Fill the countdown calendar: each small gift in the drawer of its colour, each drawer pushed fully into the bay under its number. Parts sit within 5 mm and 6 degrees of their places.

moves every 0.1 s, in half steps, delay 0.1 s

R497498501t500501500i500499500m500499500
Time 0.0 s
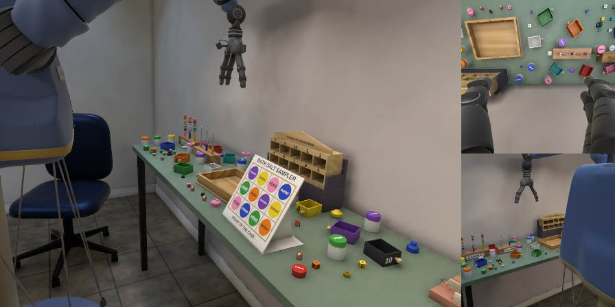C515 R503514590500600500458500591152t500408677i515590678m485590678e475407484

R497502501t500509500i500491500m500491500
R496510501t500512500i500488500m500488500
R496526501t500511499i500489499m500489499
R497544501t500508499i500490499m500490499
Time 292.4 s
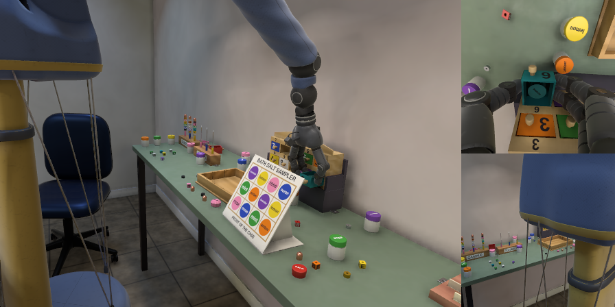C515 R567581488520597511452500588048t500464677i515535678m485535678e482434419

hold
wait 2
Rt500507498i500494499m500495499
Rt500501500i500499500m500499500
Rt500498500i500501500m500501500
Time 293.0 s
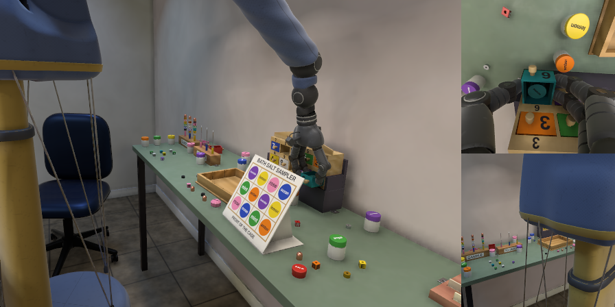C515 R567581488520597511452500588050t500463677i515536678m485536678e482434419

Rt500497500i500503500m500503500
Rt500497500i500504500m500504500
Rt500497500m500504500
Rm500504500
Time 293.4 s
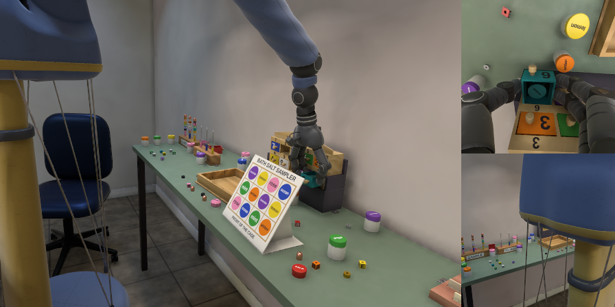C515 R567581488520597511452500588056t500460677i515539678m485538678e482434419

Rt500499500
R491494498m500504500
R478492492
R460492480m500504501
R441494467501500498500m500501500
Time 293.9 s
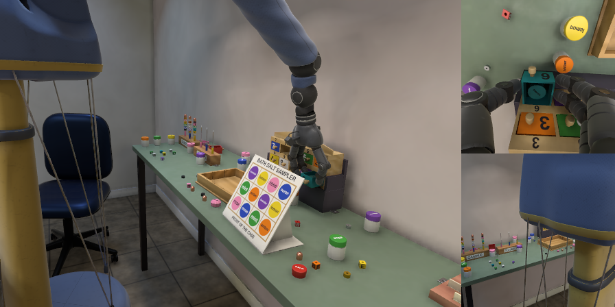C515 R563580486520597510452501588059t500459677i515539678m485541678e479433416

R437498464m500499500e455500460
R447502467501500498500m500498500
R473504467503500497500
R497510456
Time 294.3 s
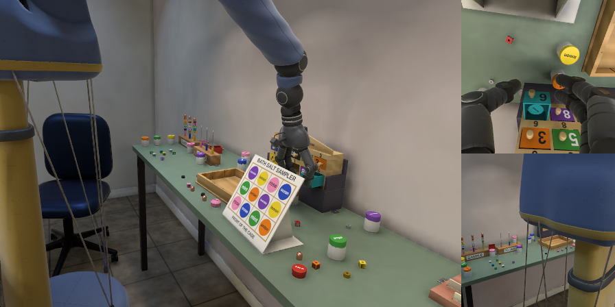C515 R554580479522597511452501588058t500459677i515540678m485541678e470433408

R517510451501498498500
R526508456
R528504472501500498500
R526498493
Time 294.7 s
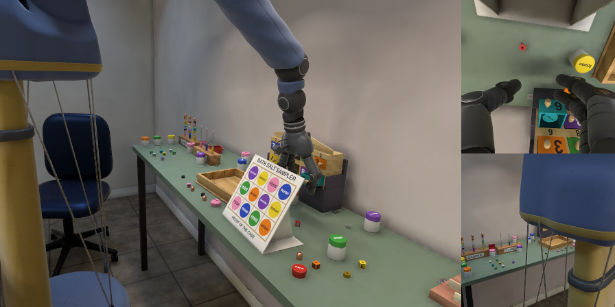C515 R559583470523597513451500587058t500459677i515540678m485540678e469432407

R524496512
R523496516
R524496517
R526496516
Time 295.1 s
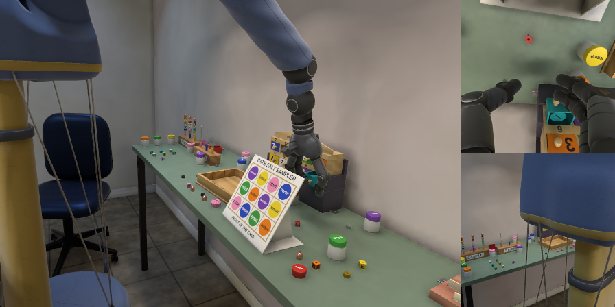C515 R564583472523597513451500587058t500459677i515540678m485539678e473433411

R527496517
R526494516m500501500
R524494515
R521496515
